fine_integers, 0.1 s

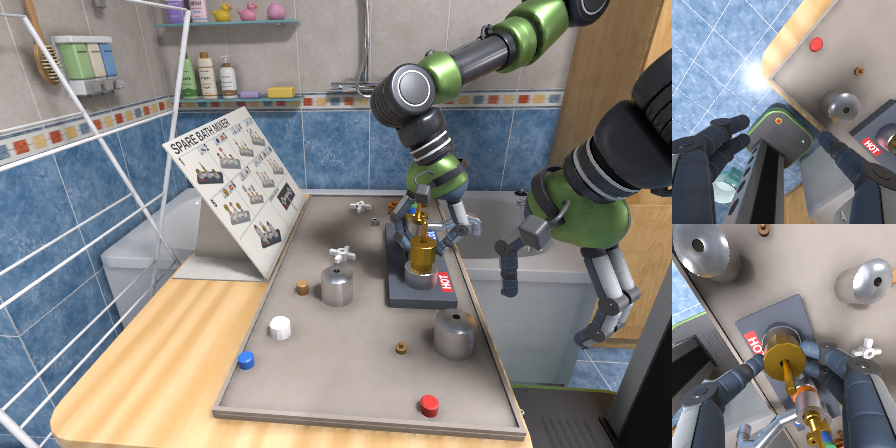R 489 87 105, 9 -3 -100, 95 -29 10, 35, tips 0 -27 144, 12 25 146, -12 25 146. L 380 295 143, 0 0 -100, 61 -79 0, 74, tips 0 46 145, 12 -45 146, -12 -45 147. Base. Camera 567 650 406, 11 -90 -43, -99 -11 -3
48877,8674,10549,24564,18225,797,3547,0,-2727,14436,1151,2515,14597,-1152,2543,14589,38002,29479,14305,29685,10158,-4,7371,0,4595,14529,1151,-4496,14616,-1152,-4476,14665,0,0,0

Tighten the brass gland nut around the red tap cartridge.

48918,8718,10672,29490,8078,291,2077,0,-117,13480,1151,622,14011,-1152,559,13990,38013,29462,14300,29694,10161,-1,7378,0,4608,14481,1152,-4545,14608,-1151,-4551,14645,13,-19,-4
